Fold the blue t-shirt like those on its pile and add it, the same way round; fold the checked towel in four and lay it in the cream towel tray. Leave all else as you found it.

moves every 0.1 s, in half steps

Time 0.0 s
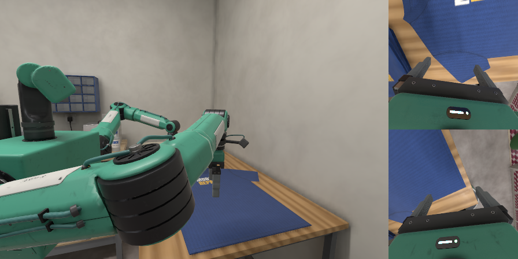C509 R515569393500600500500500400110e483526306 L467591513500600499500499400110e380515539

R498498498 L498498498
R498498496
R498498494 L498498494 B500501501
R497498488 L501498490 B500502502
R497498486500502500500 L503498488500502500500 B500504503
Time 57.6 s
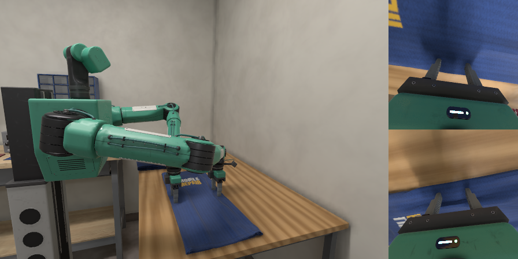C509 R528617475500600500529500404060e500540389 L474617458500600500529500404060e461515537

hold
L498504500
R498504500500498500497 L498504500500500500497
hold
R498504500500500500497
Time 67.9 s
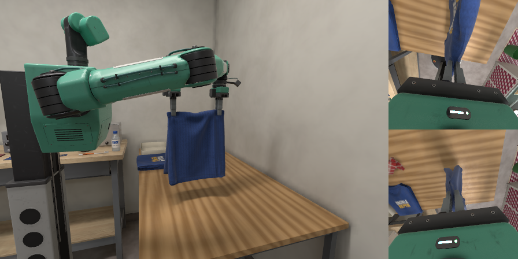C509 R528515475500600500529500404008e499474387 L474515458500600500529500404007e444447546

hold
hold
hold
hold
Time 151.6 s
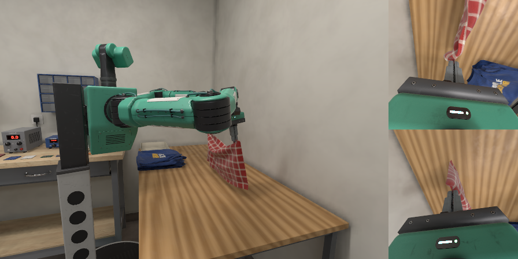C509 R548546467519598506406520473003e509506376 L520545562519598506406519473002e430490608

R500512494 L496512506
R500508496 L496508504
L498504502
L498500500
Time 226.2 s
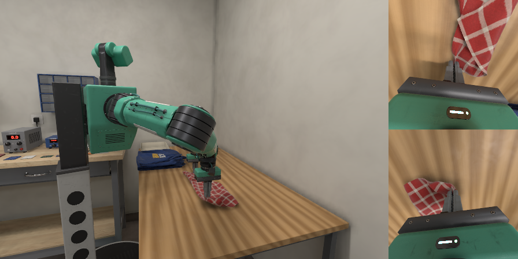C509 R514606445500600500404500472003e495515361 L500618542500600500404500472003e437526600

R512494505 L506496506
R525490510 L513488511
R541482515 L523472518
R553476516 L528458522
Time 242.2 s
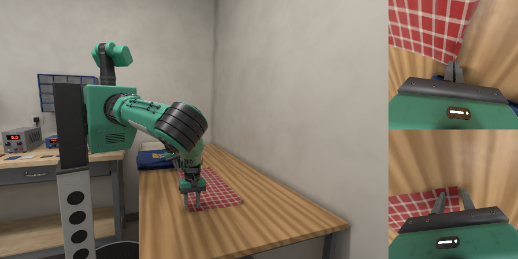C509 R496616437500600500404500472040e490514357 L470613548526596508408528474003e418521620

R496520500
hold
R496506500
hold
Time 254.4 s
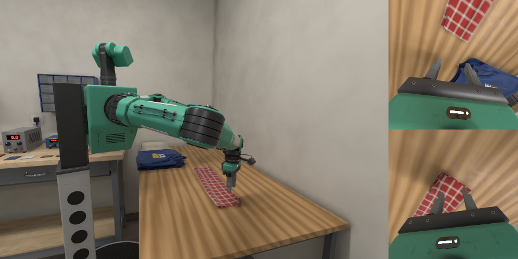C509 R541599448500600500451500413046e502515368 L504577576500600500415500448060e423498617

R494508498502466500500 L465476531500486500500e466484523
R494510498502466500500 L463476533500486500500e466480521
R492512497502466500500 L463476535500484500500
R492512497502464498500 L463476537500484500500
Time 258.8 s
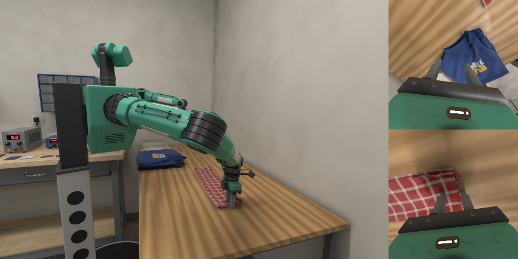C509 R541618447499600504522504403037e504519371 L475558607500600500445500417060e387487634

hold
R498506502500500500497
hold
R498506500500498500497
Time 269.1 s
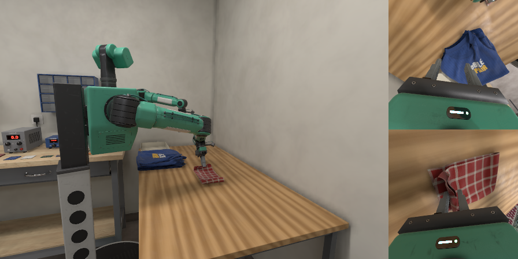C509 R516612553514587452519450415022e508531492 L475558607500600500445500417060e386488634

R492498529516500503500
R487498537522500506500
R487498535523500508500
R490498529523500508500
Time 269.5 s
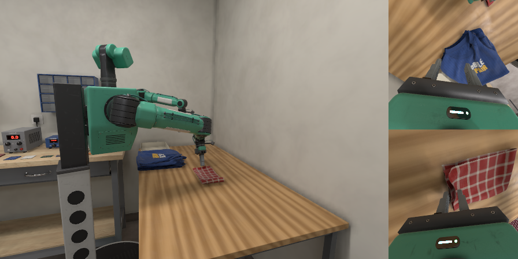C509 R514612561510593465521464409022e508531491 L475558608500600500445500417060e386488634

R492492525524500506500
R490484521524500506500
R491472517524500506500
R493462510524500506500
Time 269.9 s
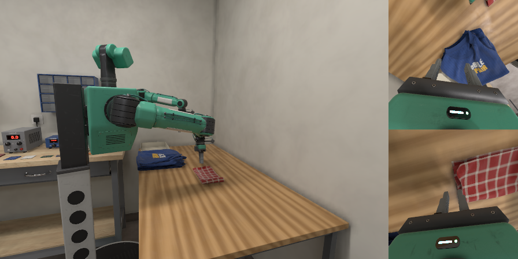C509 R512608566506598482522481404022e512530486 L475558608500600500445500417060e386488634

R494456500520500506500
R495456490514500505500
R497460482512500505500
R500462476510500505500
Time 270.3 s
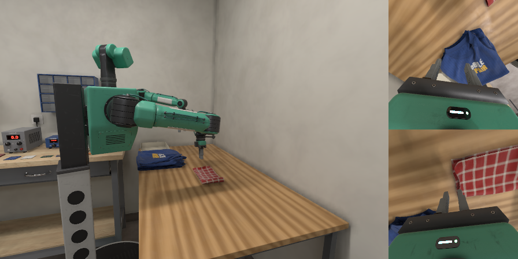C509 R512599564502600493522492403022e517526477 L475558608500600500445500417060e386488634

R500464470510500503500
R500468468508500503500
R500472468506500502500
R502476472506500502500
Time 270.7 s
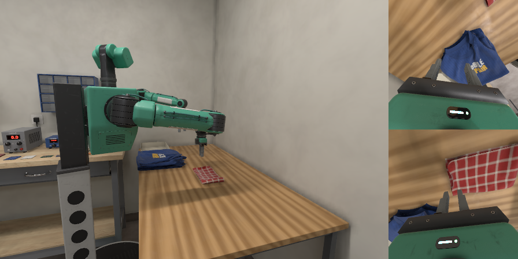C509 R512593558501600498522498403022e522524468 L475558607500600500445500417060e386488634

R502484478
R501490484502500500500
R499494490502500500500
hold
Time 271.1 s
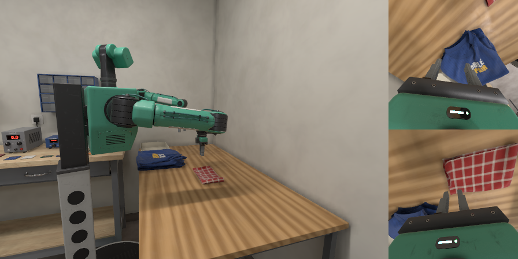C509 R512591555500600500522500403022e523523463 L475558607500600500445500417060e386488634

hold
R498498498
R498496496500500500528 L500498496
R503492482 L505500488500498500500
R509486463500502500500 L514502479500494500500
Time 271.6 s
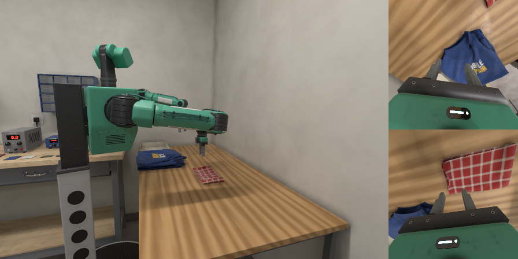C509 R513590553500600500522500403050e524522462 L476559606500600500446500416060e387488634

R513478439500504500500 L525506468500490500500
R516472421500506500500 L531508458500486500500
R517470415500506500500 L534512452500484500500
R515470415500506502500 L534514448500484500500e556502478
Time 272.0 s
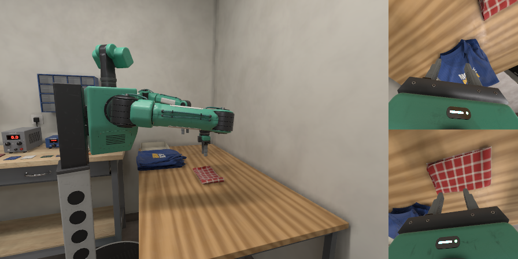C509 R516584537500600500518500402050e527519447 L483561598500600500455500411060e395489631

R515472415500506502500 L532514448500484500500e552500478
R514472417500506500500 L532514448500484500500e552502476
R513474415498506500500 L532518448500484500500
R511474415498506500500 L532520446500486498500
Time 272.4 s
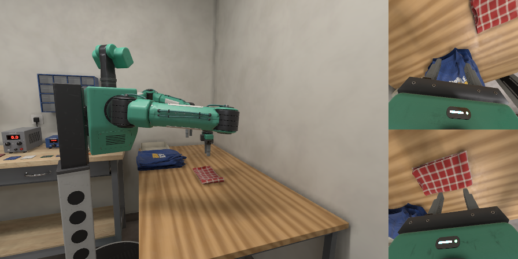C509 R519579519500600500514500401050e528516428 L490565587499600500466500406060e406489626

R511476415500508500500 L532520444500486498500
R511476415500508500500 L533520442500484500500
R511476415500506500500 L533522440500484500500e557508464
R509478414498506500500 L531524438500484498500
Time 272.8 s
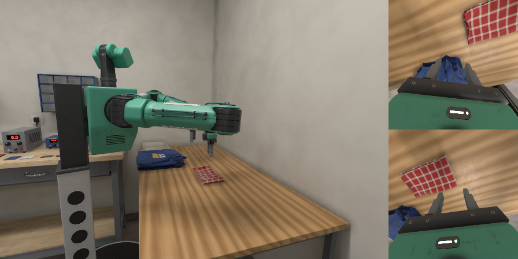C509 R522574500500600501509501400050e525514409 L497570574500600500477500403060e417491620

R509478414498508500500 L531524436502482498500
R506480416500508502500 L531526434502482500500
R506480416500508502500 L533528430500482500500e558518450
R505482414498510500500 L534532428500482498500e558518446
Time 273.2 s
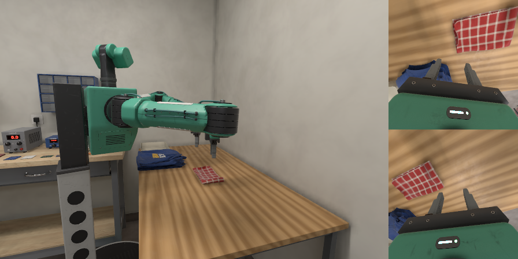C509 R524570482500600501502501400050e518512391 L505577559499600501490501400060e429494610

R502480416498510500500 L533532430502482498500e556522444
R502480418500508500500 L531534430502482500500e555524440
R500484420500508500500 L530536428500482500500
R500484420500510500500 L530534428500484498500
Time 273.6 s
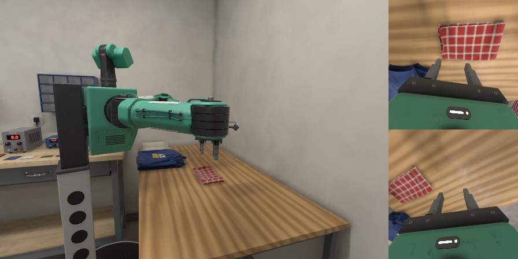C509 R525567466500600501497501400050e508511374 L511584546499600502502502400060e441498598

R498484420500510500500 L530534428502484498500
R496486417498508500500 L530536428502484498500
R497486415498508500500 L528538426500484498500e542530427
R496486417500510500500 L528536428500484500500
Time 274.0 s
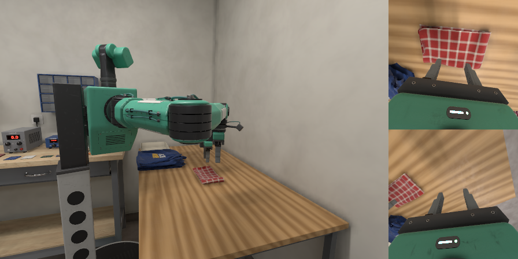C509 R525564446500600500489500401050e494510360 L519593528499600503516503401060e450505584

R492486419500510500500 L526534426502488500500
R488488419500508500500 L526532426502492498500
R486488417500510500500 L524532428502494498500
R484490419500510500500e425502456 L521534433502494500500
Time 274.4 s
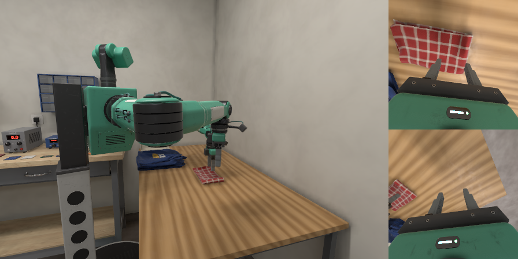C509 R523562428500600501481501402050e478509348 L525600512498600504522505403060e456513567

R484492427498508500500 L516540449
R485496435498506500500 L509544467500498498500
R490498453e457504481 L503538484500498498500e500544472
R490498471 L500530494
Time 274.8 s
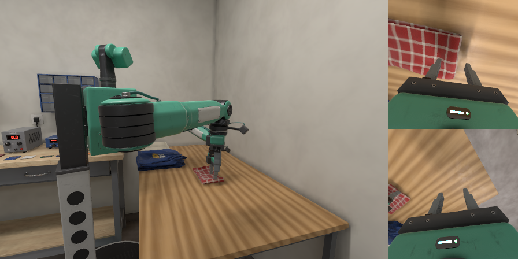C509 R521561415500600500478500402050e464509342 L527609505498600505524505403060e458522557

R495496488 L500516500
R496498496 L498504500
hold
hold
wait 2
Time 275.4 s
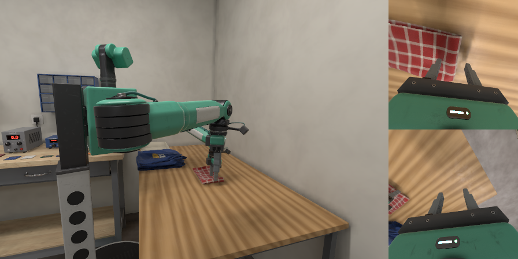C509 R520561414500600500478500402050e462510341 L527611505498600505524505403060e458524556

R496496504
L496496502
R496498504
hold
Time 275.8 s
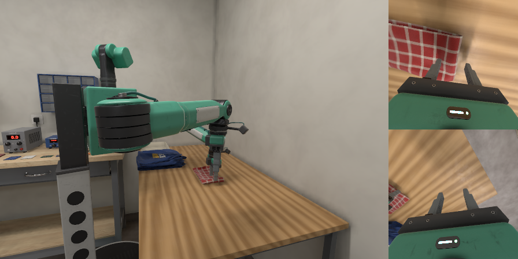C509 R520561415500600500478500402050e463510341 L527610505498600505524505403060e458524556

hold
hold
L498508502
L498520502
L496524502
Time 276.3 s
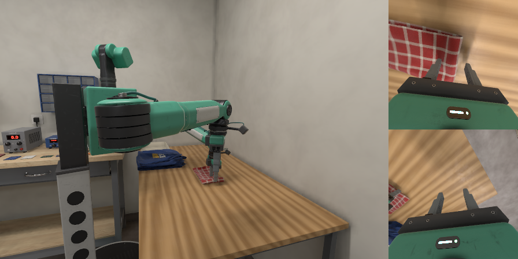C509 R520561415500600500478500402050e463510341 L527613505498600505524505403060e458525556

L496524500
L496524500
L496522502
L498514502
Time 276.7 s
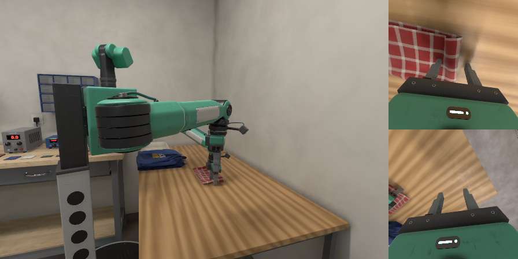C509 R520561415500600500478500402050e463510341 L527618505498600505524505403059e457529554

hold
hold
hold
L498506502502500500497
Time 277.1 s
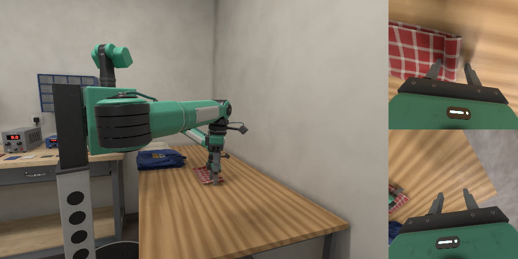C509 R520561415500600500478500402050e463510341 L527618505499600504524505403059e457529554

hold
L498506502502500500497
hold
L496506504500500500497
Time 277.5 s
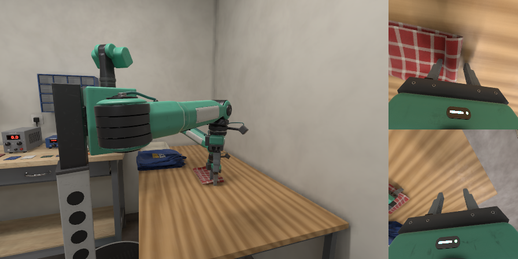C509 R520561414500600500478500402050e463510341 L527618505499600505523505403055e457529554

hold
L496504504502498500497
hold
L498506504500500500497
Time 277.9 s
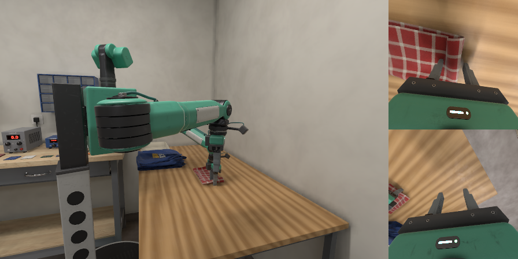C509 R520561415500600500478500402050e463510341 L527618505499600505524505403050e457529554

hold
L498506504500500500497
hold
L498506502500500500497
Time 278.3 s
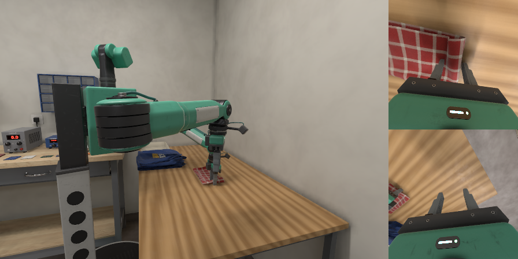C509 R520561415500600500478500402050e463510341 L527618505499600505524505403045e457529554

hold
L496506500500500500497
hold
L496506500498500500497
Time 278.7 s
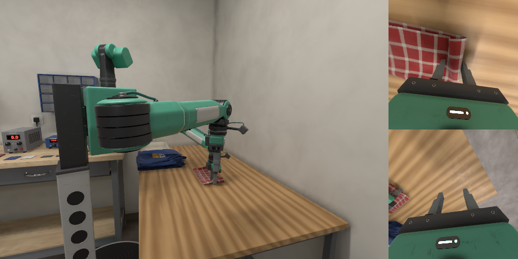C509 R520561415500600500478500402050e463510341 L527618505498600505524506403040e457529554

hold
L496506500500500500497
hold
L498506498498500500497
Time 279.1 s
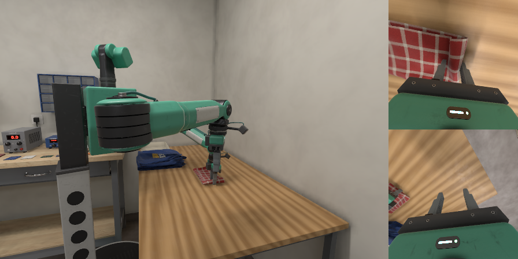C509 R520561415500600500478500402050e463510341 L527618506498600506524506403035e457529554

hold
L496506500498500500497
hold
L496506500498500500497
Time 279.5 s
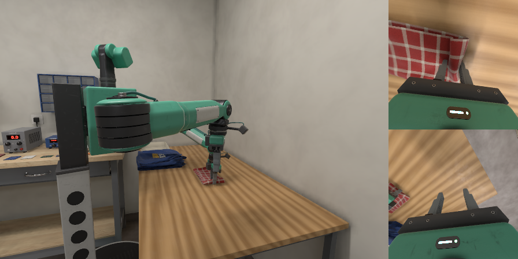C509 R520561415500600500478500402050e463510341 L527618506498600506524506403031e457529554

hold
L496506498498500500497
hold
L496506500498500500497
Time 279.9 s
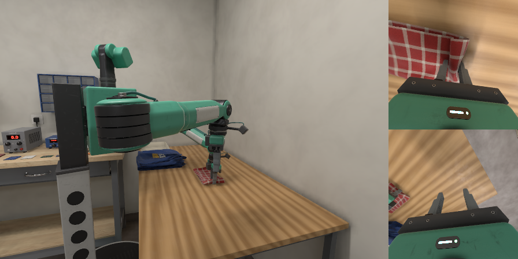C509 R520561415500600500478500402050e463510341 L527618506498600506524506403027e457529554

hold
L496506500498500500497
hold
hold
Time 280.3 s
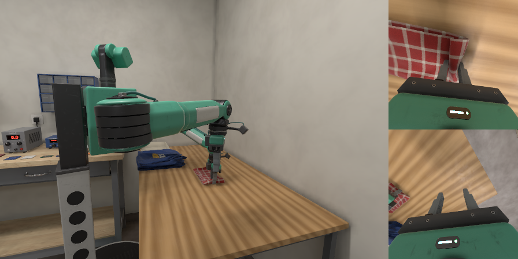C509 R520561415500600500478500402050e463510341 L527618505498600505524505403025e457529554

L496506502500500500490
L496506502500500500490
L498506502500500500492
L496506502500500500492
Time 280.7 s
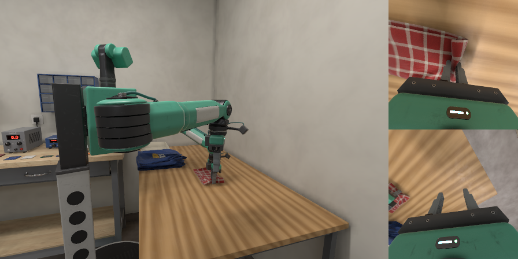C509 R520561414500600500478500402050e463510341 L527618505498600505524505403012e457529554

L496508504500500500494
L498508504498500500494
L498508504500498500495
L498510506
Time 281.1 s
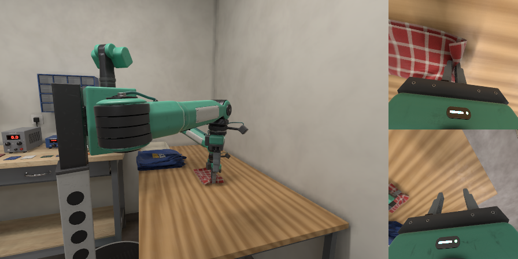C509 R520561414500600500478500402050e463510341 L527617505498600505524505403009e457529554

L498510506500500500500
hold
hold
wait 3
L497498508
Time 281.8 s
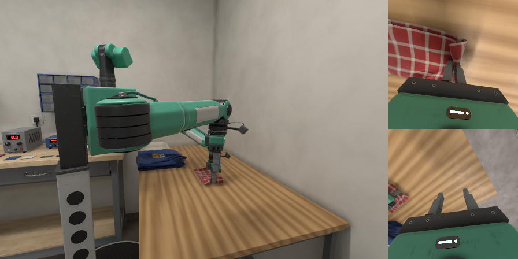C509 R520561414500600500478500402050e463510341 L527617505498600505524505403009e457529554

L495484512502500500500
L495466516e503474514
L495450516504500500500e501460516
L493440517e505458514
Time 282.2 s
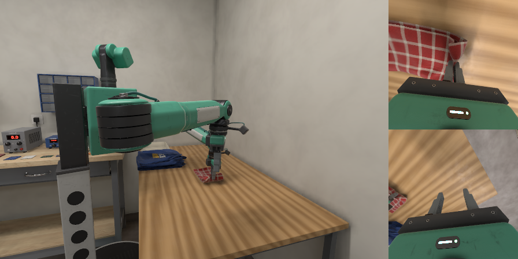C509 R520561415500600500478500402050e463510341 L527611508498600507524507403004e457524557

L491440517504500500500
L490444521504500500500
L490446525
L492446527502500500500
